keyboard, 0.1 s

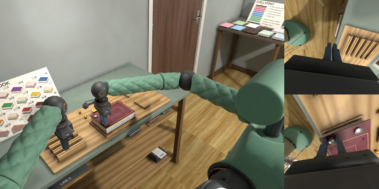R -214 838 968, 0 100 0, -57 0 82, 28. L -328 729 684, 0 100 1, -70 -1 72, 6. Base. Camera 1733, 0 56 83, 100 1 0

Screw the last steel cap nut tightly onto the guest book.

R> q11 L> z2
